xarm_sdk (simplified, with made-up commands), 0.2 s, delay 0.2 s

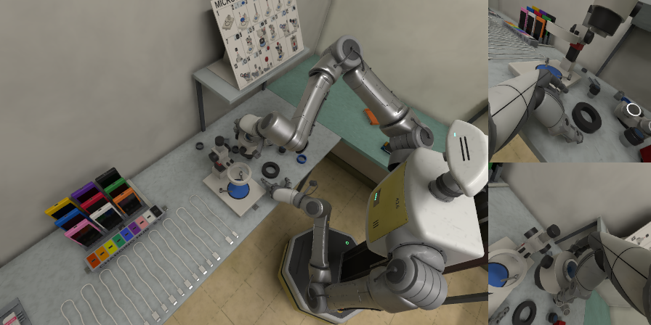R 632 -73 292, -7 -33 -94, 93 -36 6, 84, tips 11 2 134, 26 105 136, 7 99 135, -11 47 60. L 495 -88 49, 40 -77 -50, -89 -46 -1, 64, tips 10 4 134, 16 -106 135, 7 -47 80, -11 -44 71. Base. Camera 501 491 995, 13 -54 -83, -94 -34 7
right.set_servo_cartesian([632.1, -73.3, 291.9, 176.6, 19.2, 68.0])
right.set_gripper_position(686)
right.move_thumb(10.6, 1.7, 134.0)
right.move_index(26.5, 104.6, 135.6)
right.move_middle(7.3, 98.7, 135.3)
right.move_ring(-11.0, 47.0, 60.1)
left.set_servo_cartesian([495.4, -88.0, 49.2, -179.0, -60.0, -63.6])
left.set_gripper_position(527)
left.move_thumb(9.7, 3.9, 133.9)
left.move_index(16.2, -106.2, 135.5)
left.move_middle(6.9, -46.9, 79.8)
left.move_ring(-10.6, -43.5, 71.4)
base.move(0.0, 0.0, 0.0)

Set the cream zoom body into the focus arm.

right.set_servo_cartesian([636.6, 8.3, 284.6, 177.6, 19.5, 55.7])
right.set_gripper_position(567)
right.move_thumb(12.6, 34.7, 132.0)
right.move_index(24.9, 84.9, 136.8)
right.move_middle(6.7, 84.4, 133.4)
right.move_ring(-11.0, 47.1, 60.1)
left.set_servo_cartesian([495.1, -86.7, 49.3, -179.0, -59.9, -63.7])
left.set_gripper_position(525)
left.move_thumb(10.2, 4.2, 133.9)
left.move_index(16.4, -105.9, 135.8)
left.move_middle(6.9, -46.9, 79.9)
left.move_ring(-10.7, -43.5, 71.0)
base.move(0.1, 0.1, 0.0)
